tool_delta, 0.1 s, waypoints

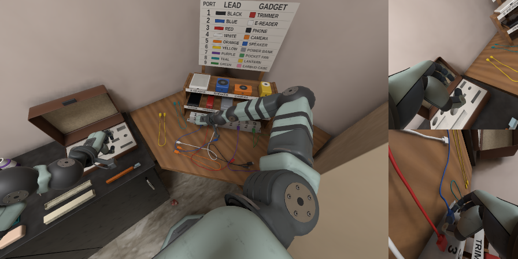R 42 626 535, 7 86 50, -99 -2 17, 6, tips 15 26 91, 15 50 92, 6 38 52, -9 36 47. L -307 437 279, 6 91 41, 24 39 -89, 11, tips 14 -22 91, 14 -56 92, 6 -36 62, -9 -34 55. Base. Head -35 52. Camera 1459, 0 78 62, 100 0 0

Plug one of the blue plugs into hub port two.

R498499501500500500494t501510495i502490494m500500501r500500500 L500500499500500501501t500500500m500500499r500500500 B499500500 E502501
